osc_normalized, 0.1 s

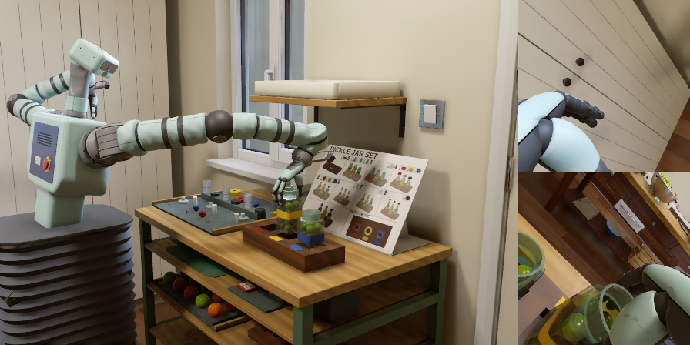R 464 -560 155, 0 1 -100, -99 11 0, 52, tips 12 7 105, 17 71 105, 3 72 105. L 306 466 346, 0 -1 -100, -41 -91 1, 81, tips 13 10 103, 18 -89 104, 3 -90 105. Base. Camera -529 -1642 525, 62 76 -19, 78 -63 -1

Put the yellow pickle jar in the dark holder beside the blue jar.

[-0.001, -0.006, -0.003, 0.000, 0.000, 0.000, 0.07, 0.000, 0.000, 0.000, 0.000, 0.000, 0.000, 0.000, 0.000, 0.000, 0.000, 0.000, 0.000, 0.000, 0.000, 0.000, -1.00, 0.000, 0.000, 0.000, 0.000, 0.000, 0.000, 0.000, 0.000, 0.000, 0.000, 0.000, 0.000]
